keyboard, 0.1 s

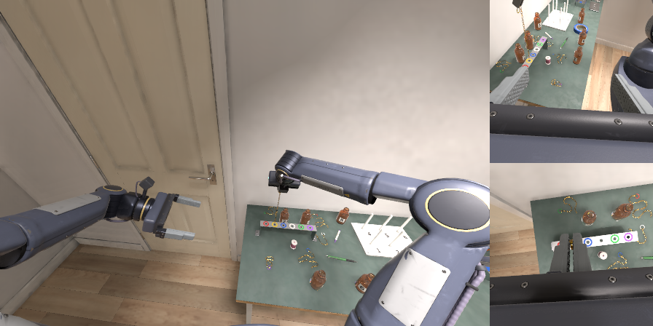R 153 484 507, 8 87 48, 99 -1 -15, 4. L -155 421 309, 91 40 6, 10 -7 -99, 110. Base. Camera 1608, 0 57 82, 100 0 0

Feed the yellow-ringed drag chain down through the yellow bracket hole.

R> f2 s1 x4
